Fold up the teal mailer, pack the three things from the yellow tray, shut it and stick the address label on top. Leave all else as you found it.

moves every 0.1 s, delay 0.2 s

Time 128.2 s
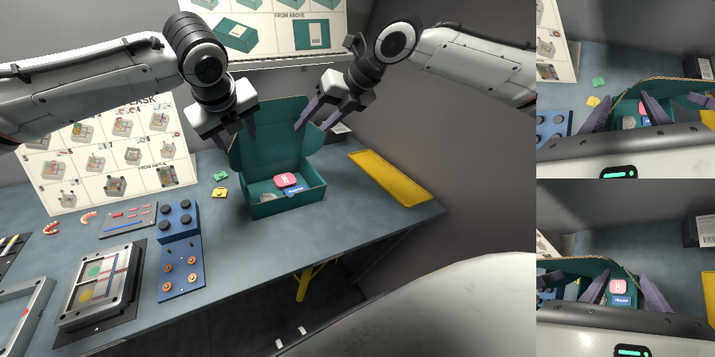C544 R530573369462585538593532521068e614532299 L482573352505584554584468543069e419527271 E478544

R500500499500502501497 L501500500500498499500
hold
R500500500500500501500 L500500500500500500497
hold
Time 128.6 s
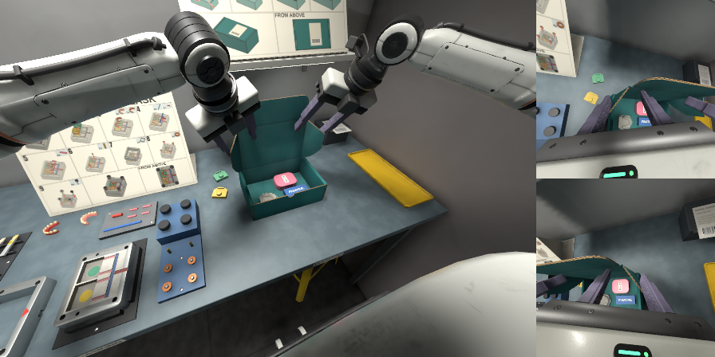C544 R530573369463584538593534515068e614532299 L482573351505584553580465548069e420528271 E478544

L500500500500499500497
R499500500
hold
hold
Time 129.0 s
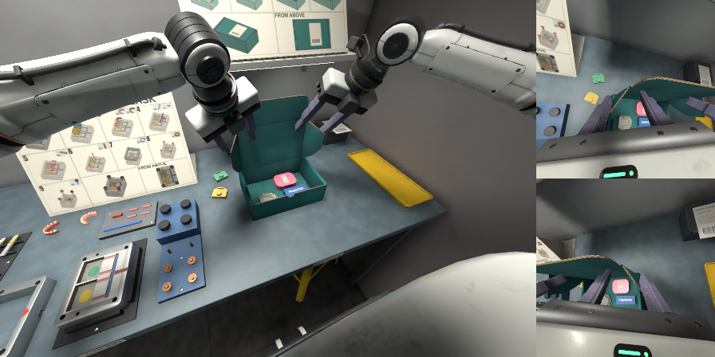C544 R531573369462584538592535515066e615532298 L482573351504584553580465549066e420528271 E478544

R499501498499502501493 L503504496499498503481
R499502495498504502480 L505508492498496507470
R500503493497506502500 L506511492500498511500
R500504492497506502470 L504515494504502513493
R499505493499502501500 L501518496506505514500
